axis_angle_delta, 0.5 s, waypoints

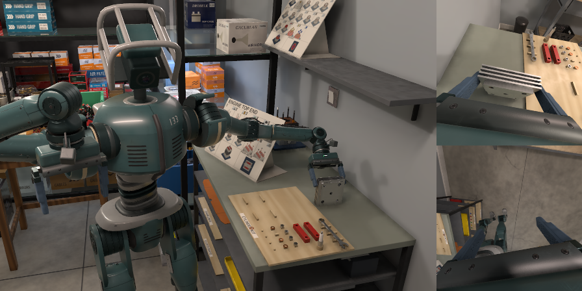R 360 -298 418, 0 0 -100, 0 -100 0, 110. L 220 694 93, 68 -31 -66, -41 -91 0, 110. Base. Camera 1101 -457 842, -75 52 -40, 57 82 1

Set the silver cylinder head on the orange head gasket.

left position: 0.1 0.1 -3.2
base: 0.0 0.0 0.0
